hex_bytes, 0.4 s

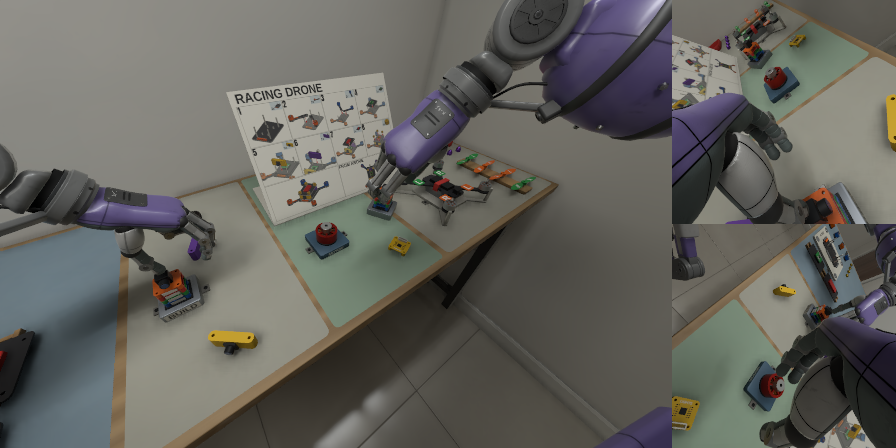R 101 210 320, -10 91 40, -82 15 -56, 50, tips 15 14 124, 24 79 125, 7 79 125, -10 40 66. L -252 291 230, -1 100 0, -85 -1 -53, 52, tips 15 -13 124, 24 -79 125, 7 -79 125, -10 -40 66. Base. Head -18 43. Camera 382, 0 68 73, 100 0 0

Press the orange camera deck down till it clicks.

8008008008008008007B18008008008008008008008008008008008007F881D6E18536DE7F28067F87F2806800800800800800800800800800800800800800800
